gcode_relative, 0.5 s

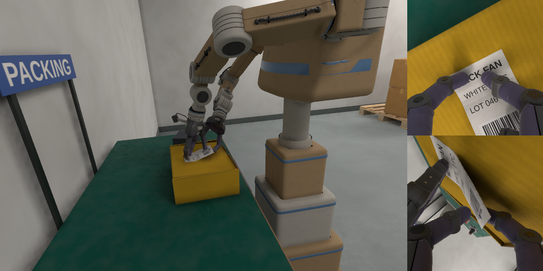R 360 5 121, 44 73 -52, -73 -4 -68, 8, tips 0 -13 146, 0 12 146. L 439 18 112, 26 -10 -96, -40 -92 -1, 13, tips 0 15 146, 0 -15 146. Base. Camera 466 800 475, -11 -93 -35, -99 14 -8

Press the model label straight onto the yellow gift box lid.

T1 G91 G1 X-18.7 Y-0.6 Z2.0 A0.0 B0.0 C0.0 S16.1
T1 M100 (index) 0.0 1.8 0.9
T2 G91 G1 X0.7 Y0.3 Z-0.3 A0.0 B0.0 C0.0 S15.7
